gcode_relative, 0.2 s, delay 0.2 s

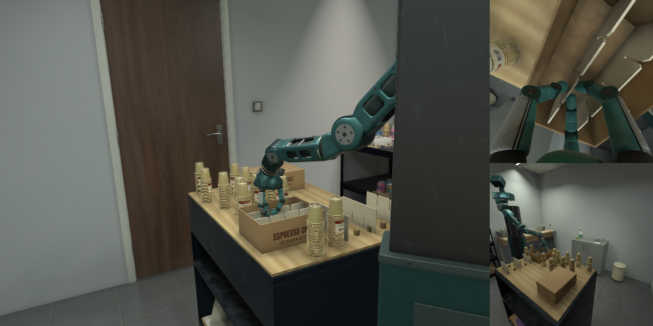R 291 517 100, 5 4 -100, -63 -77 -6, 14, tips 0 -16 152, 13 7 152, -13 8 152. Base. Camera -774 72 534, 87 44 -22, 43 -90 -5

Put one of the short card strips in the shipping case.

G91 G1 X0.0 Y-0.7 Z5.2
